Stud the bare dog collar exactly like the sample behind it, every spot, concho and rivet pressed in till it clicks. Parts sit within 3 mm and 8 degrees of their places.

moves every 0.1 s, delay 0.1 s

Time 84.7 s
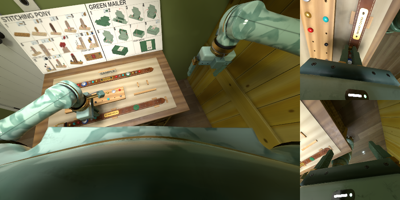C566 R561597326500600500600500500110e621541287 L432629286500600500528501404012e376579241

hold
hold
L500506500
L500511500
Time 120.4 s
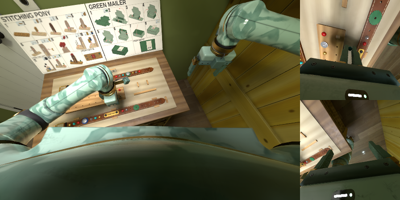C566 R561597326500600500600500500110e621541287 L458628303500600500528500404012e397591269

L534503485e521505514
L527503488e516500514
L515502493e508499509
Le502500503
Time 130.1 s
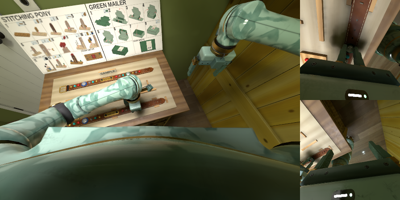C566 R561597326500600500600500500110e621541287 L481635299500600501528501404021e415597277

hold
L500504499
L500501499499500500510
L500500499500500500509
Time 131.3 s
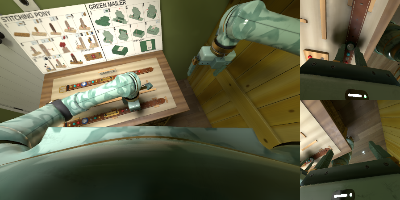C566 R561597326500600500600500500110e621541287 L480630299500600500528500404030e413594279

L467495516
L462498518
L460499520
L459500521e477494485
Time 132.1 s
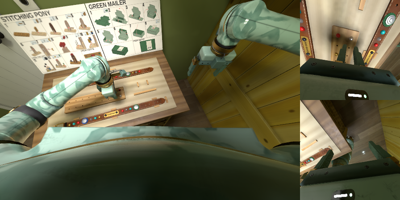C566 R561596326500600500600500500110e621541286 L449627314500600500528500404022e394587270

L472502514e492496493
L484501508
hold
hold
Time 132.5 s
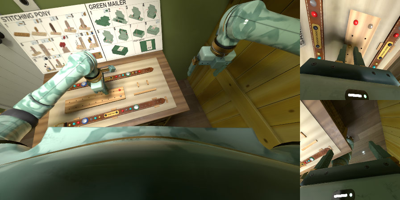C566 R561597326500600500600500500110e621541287 L437628321500600500528500404022e390586267

L500500499
L500501499
L500506499
L501511499
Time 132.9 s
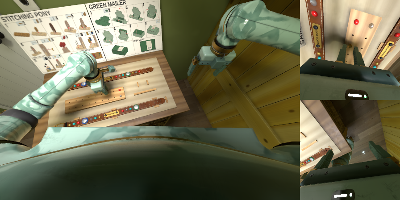C566 R561597326500600500600500500110e621541287 L437629321500600501528501404022e390586267

L501510499
L500506499
L500503500
L500501500
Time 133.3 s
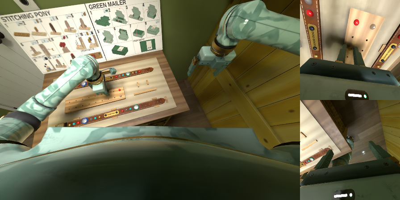C566 R561597326500600500600500500110e621541287 L437633320500600501528500404022e391588265

hold
L500499499499500500478
hold
L500500500500500500500
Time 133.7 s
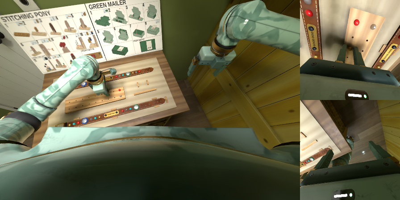C566 R561597326500600500600500500110e621541287 L437633320500600500528500404017e391588266

hold
hold
hold
L500495500
L501490499
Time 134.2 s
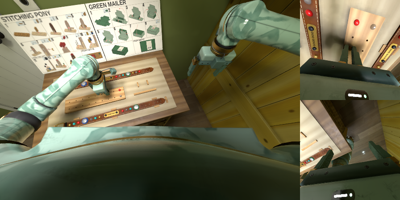C566 R561597326500600500600500500110e621541287 L437633320500600500528500404012e391588266

L507487497
L515488494
L527492490
L538496485e517508513
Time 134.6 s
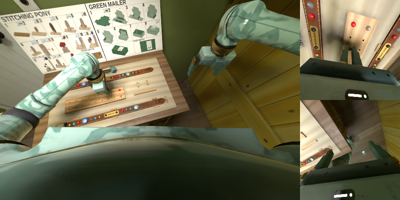C566 R561597326500600500600500500110e621541287 L440628319500600500528500404012e391586268

L545498482e523511514
L549499481e527510517
L550500481e529508518
L550501480e532508517
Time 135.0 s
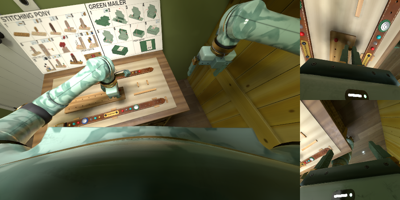C566 R561596326500600500600500500110e621541287 L458627312500600500528500404012e399589275

L550502480e535508516
L548503481e536508514
L543503483e534507510
L534502487e528506507
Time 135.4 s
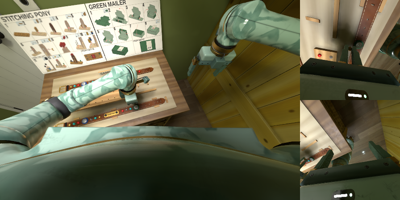C566 R561597326500600500600500500110e621541287 L482629303500600499528500404012e417593283

L519501492501500499500
L506500497
hold
hold
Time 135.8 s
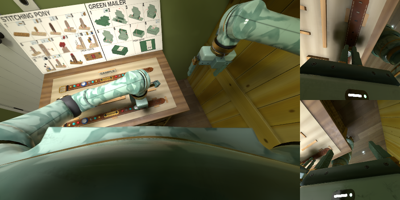C566 R561596326500600500600500500110e621541286 L489629301500600500528500404012e422594283

L500506500
L501512500
L501512500
L500509500
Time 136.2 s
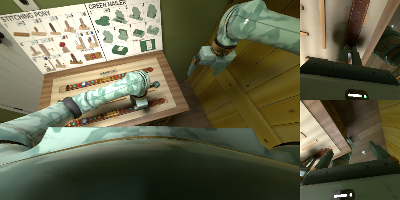C566 R561596326500600500600500500110e621541286 L489633301500600500528500404012e422597281

L500507500
L500507500
L500507500
L500508500
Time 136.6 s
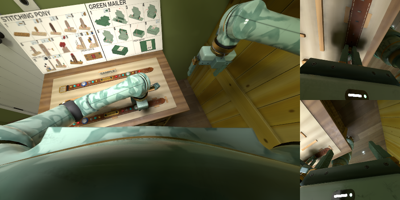C566 R561596326500600500600500500110e621541287 L489635301500600500528500404012e422597280

hold
hold
hold
L499503500
L499501500500500500510
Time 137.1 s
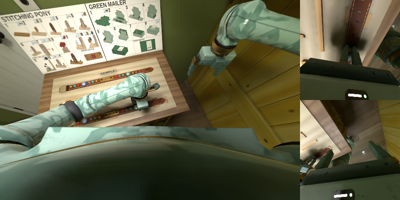C566 R561596326500600500600500500110e621541287 L489635301500600500528500404012e423598280

L499500500
hold
hold
L500499499
L500494499
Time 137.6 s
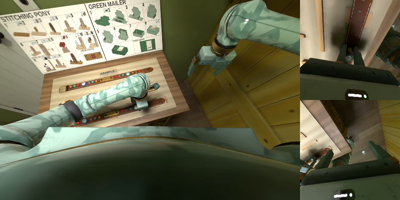C566 R561596326500600500600500500110e621541287 L489635301500600500528500404021e422598279

L500489499e501495507
L500491500e501496505
Le501498502
hold
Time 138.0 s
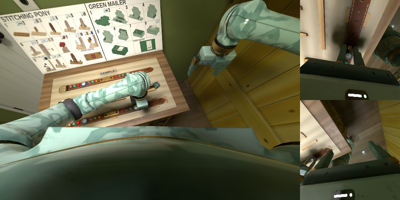C566 R561596326500600500600500500110e621541286 L489632301500600500528500404022e422596281

L500500499500500500478
hold
hold
hold
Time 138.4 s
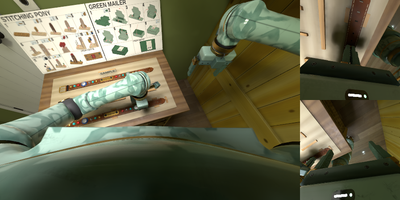C566 R561596326500600500600500500110e621541286 L489632301500600500528500404000e422596281

L500500500
L500504500
L500508500
L500509499
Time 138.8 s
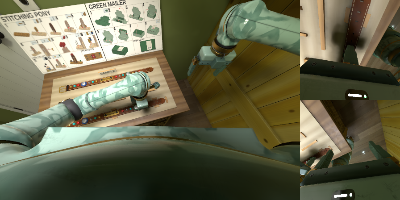C566 R561596326500600500600500500110e621541287 L489633301501600500528500404000e422597281

L499512499
L499512499499500501500
hold
hold
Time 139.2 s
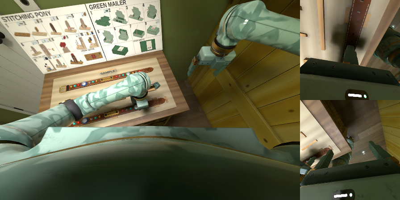C566 R561597326500600500600500500110e621541287 L489633302500600501528501404000e423597281

L500504500
L498497500
L492491503
L483486507500500499522
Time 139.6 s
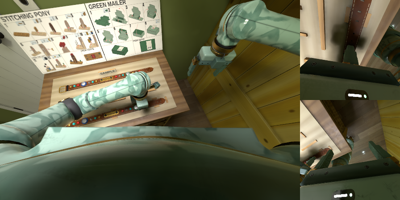C566 R561596326500600499600500500110e621541286 L488632301500600500528500404000e422596281

L471488513
L461493518500500500500
L454497521
L451499522e467493484
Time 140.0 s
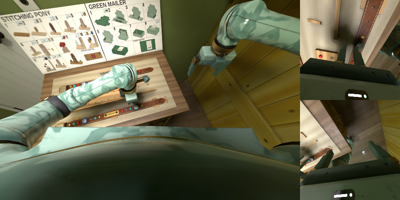C566 R561596326500600500600500500110e621541286 L475628307500600500528500404022e412592282

L455500520e473495484
L465502515e481496487
L480502509e490498493
L493500503
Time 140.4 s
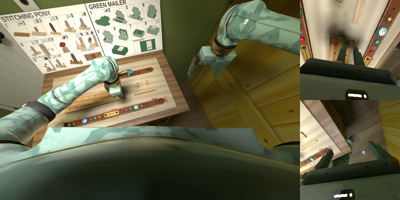C566 R561596326500600500600500500110e621541286 L458629315501600500528500404022e400589276

hold
hold
hold
hold
L500507500
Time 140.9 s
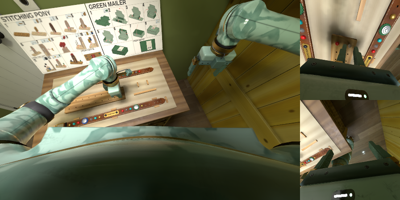C566 R561596326500600500600500500110e621541287 L457628315500600500528500404022e399589275

L500512499
L500511499
L500507500
hold
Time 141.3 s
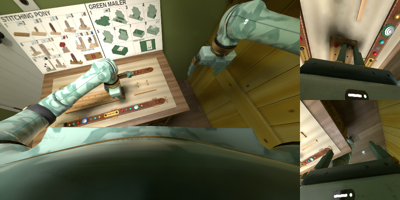C566 R561596326500600500600500500110e621541287 L457633315500600500528500404022e400591273

hold
L500500499
L500500499500500500478
hold
hold
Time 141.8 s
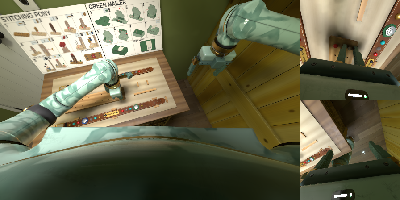C566 R561596326500600500600500500110e621541287 L457633315500600500528500404012e400591273

hold
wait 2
L500495500
L501490499
L507487497
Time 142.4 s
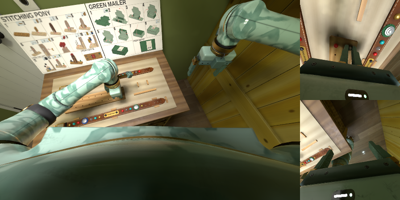C566 R561596326500600500600500500110e621541286 L458631315500600500528500404011e400590274

L515488495
L526492491e515501513
L534496488e522504513
L539498486e527505514
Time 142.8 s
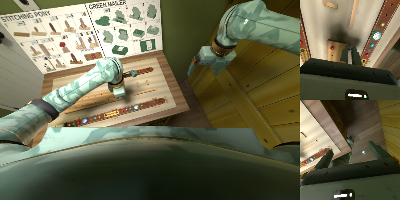C566 R561597326500600500600500500110e621541286 L468628312500600500528500404011e406590279

L542499485e531505514
L544501484e534506513
L544503484e535506510
L538503486e531506507
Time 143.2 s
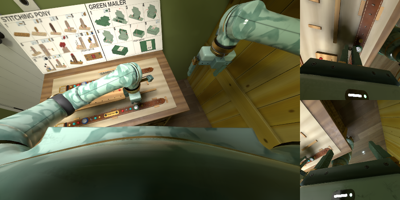C566 R561597326500600500600500500110e621541287 L486629305500600500528500404011e420592285

L530503489
L516502493
L505500497
hold
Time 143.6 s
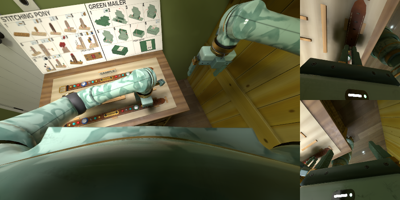C566 R561596326500600500600500500110e621541287 L494629302500600500528500404011e426593286

hold
L500506500
L501512500
L500512499
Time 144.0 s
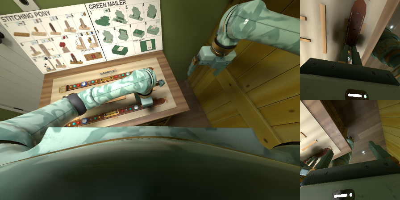C566 R561596326500600500600500500110e621541286 L494631302500600500528500404011e426594286

L500510500
L500507500
L500506499
L500506499
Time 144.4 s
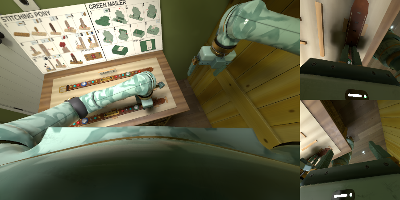C566 R561596326500600500600500500110e621541287 L494635303500600500528500404011e427597283

L500508499
hold
hold
L499507499
hold
